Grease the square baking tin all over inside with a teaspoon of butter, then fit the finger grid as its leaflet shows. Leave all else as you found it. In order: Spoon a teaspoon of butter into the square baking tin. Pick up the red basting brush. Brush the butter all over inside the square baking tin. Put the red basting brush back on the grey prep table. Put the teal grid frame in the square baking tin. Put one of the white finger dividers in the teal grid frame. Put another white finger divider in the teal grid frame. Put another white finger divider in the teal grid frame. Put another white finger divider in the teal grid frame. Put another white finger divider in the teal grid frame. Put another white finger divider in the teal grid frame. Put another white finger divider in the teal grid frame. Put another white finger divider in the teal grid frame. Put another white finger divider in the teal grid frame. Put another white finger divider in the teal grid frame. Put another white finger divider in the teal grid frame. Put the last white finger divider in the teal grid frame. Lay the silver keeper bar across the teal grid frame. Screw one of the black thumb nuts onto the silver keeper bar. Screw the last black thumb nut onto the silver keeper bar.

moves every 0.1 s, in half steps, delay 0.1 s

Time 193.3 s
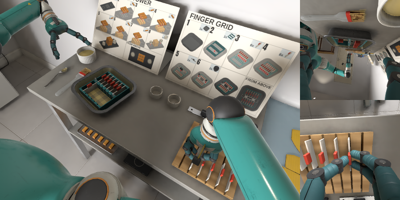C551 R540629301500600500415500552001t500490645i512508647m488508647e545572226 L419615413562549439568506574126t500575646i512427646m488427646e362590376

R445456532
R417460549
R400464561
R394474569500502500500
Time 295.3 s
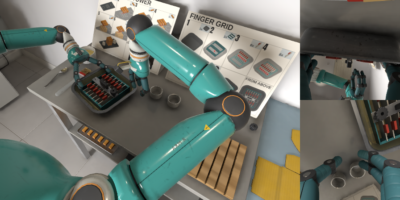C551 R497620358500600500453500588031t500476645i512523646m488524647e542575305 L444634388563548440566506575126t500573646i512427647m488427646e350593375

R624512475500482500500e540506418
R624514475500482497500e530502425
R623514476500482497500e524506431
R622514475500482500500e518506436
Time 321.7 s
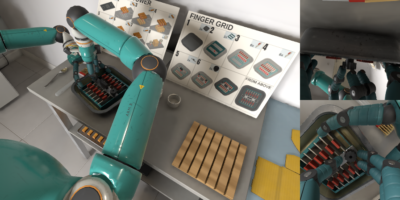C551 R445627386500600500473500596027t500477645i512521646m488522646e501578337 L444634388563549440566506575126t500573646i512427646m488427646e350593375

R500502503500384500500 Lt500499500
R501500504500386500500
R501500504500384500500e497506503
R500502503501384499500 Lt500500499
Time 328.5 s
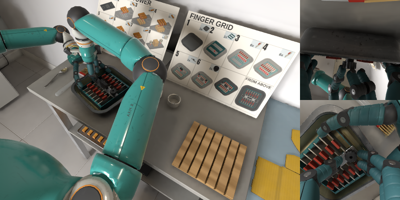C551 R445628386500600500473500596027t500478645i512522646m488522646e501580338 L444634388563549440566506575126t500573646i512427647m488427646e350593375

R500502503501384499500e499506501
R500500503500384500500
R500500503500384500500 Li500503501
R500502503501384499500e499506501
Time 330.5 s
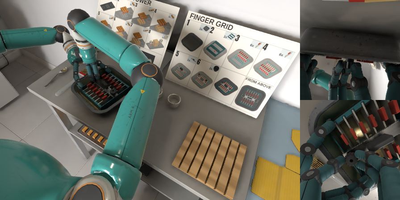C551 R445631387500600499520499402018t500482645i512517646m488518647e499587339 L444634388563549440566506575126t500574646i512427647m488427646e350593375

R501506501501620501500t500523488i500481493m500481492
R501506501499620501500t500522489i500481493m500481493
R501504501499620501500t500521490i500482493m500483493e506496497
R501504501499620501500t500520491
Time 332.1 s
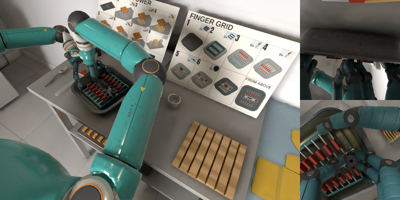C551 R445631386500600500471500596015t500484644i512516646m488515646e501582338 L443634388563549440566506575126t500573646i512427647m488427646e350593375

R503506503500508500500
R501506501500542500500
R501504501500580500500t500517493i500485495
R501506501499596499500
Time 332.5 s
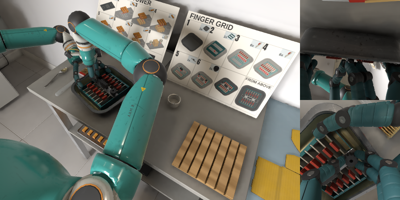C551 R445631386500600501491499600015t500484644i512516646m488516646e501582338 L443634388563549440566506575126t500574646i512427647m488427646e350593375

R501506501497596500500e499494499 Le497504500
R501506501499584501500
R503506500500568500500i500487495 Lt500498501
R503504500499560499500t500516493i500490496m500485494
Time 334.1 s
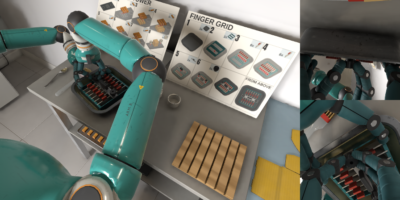C551 R444631387500600501596500530013t500484645i512511644m488518646e500580338 L444634388563548439567506574126t500573647i512427647m488427646e350593375

R501504499497526500500
R501502499500530500500 Lt500501499
R501502496500528500500t500515494i500498500m500483494e501492499
R501502496497520500500 Lt500502498
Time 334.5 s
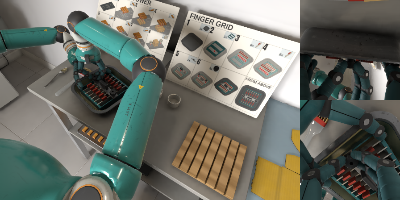C551 R444631387500600501599500514012t500484645i512509644m488518646e500580338 L444634387563548439567506574126t500573646i512427647m488427646e350593375

hold
R500502497500504500500t500513495i500501501 Lt500503499i500503500
Ri500502501m500484495
Rt500512496i500503501m500486496 Lt500502500
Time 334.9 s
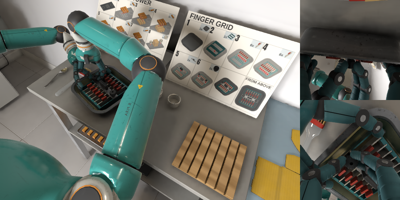C551 R444631387500600501600500509012t500485645i512509644m488518647e500579338 L444634387563548439567506574126t500574645i512427646m488427646e350593375

Rt500509497i500502501m500489497 Lt500501500i500503501
Rt500503499i500501500m500495499
R500502497t500499500m500500499
R500500497t500498500i500502500m500501500
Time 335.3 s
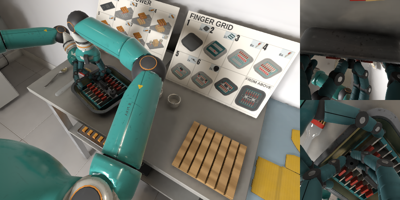C551 R444631387500600501600500509013t500484645i512509645m488519647e500579337 L444634387563548440567506574126t500574646i512427646m488427646e350593375

R500498497t500497499i500504500m500502499
R501480496t500496500i500505501m500503500 Li500503502
R501460496t500497500i500509501m500502500 L497508503
R507450487500492500500t500489501i500518501m500510500 L497492503t500502499i500504502
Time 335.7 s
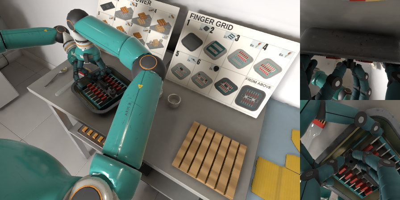C551 R445629386500600500600500508020t500481645i512513645m488522647e500578337 L444634387563548440566506574126t500573646i512426646m488427646e350593375

R514454477500480500500t500482501i500524501m500517500 L497472503
R525462463500466500500t500478501i500525501m500521500 L492452506i500502501
R535472448500452500500t500483500m500514500 L482442510t500499500i500498499
R542476435500440500500e564488468 L455442528
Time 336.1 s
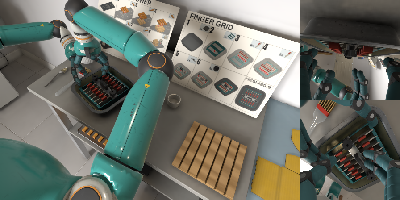C551 R449619380500600501596500528058t500462646i512537647m488539647e504574335 L442627388563549440566506575126t500575645i512430648m488427646e349590375

R550474428499432499500 L426446548
R550472425499428499500 L414448558
R551474424499426499500 L414450555
R552474422499426499500e562490449 L432462542
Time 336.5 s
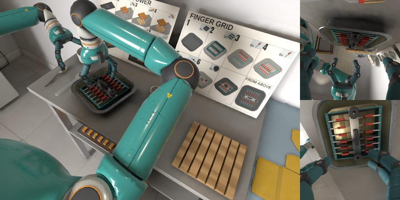C551 R459613364500600501570499572069t500456646i512542647m488542647e519572327 L426615399563549440566506575126t500574645i512428647m488427646e345586373

R552474422499428499500e558474439 L458476528
R550472425497430500500 L480488514
R548472429497432500500 L493496504
R542478438499440499500
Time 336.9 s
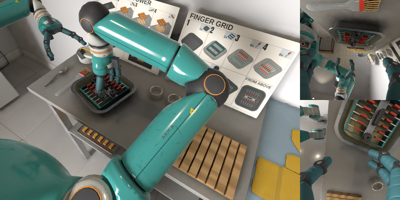C551 R470607348500600501522499597069t500456646i512543647m488543647e532569314 L418610404563549440566506575126t500574645i512427647m488427646e345585373

R534482449499452499500e533490453
R524488465497466500500e521486462
R514492477497478500500e513488473
R507496490500490500500
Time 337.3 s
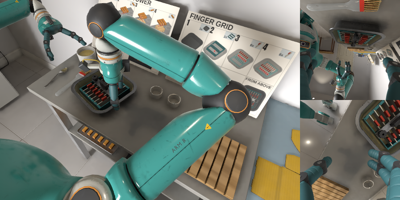C551 R477604338500600500490500599069t500456646i512543647m488543647e539568305 L418610404563549440566506575126t500574645i512427647m488427646e345585373

hold
hold
hold
hold
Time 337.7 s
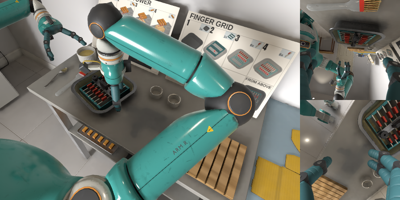C551 R477604337500600501487499599069t500456646i512543647m488543647e540567303 L418610404563549440566506575126t500574645i512427647m488427646e345585373

hold
hold
hold
hold
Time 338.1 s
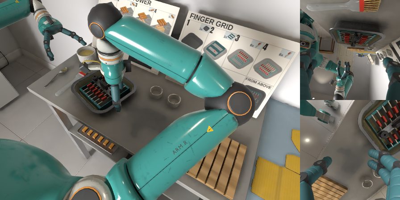C551 R477604337500600501487499599069t500456646i512543647m488543647e540567303 L418610404563549440566506575126t500574645i512427647m488427646e345585373

hold
hold
hold
hold
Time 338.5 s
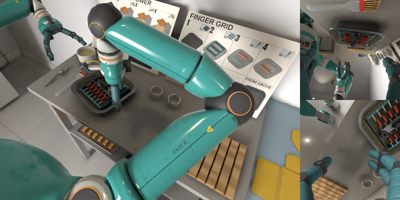C551 R477604337500600501487499599069t500456646i512543647m488543647e540567303 L418610404563549440566506575126t500574645i512427647m488427646e345585373

hold
hold
hold
hold
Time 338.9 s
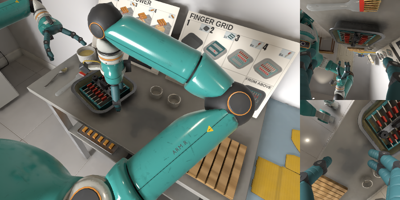C551 R477604337500600501487499599069t500456646i512543647m488543647e540567303 L418610404563549440566506575126t500574645i512427647m488427646e345585373

done
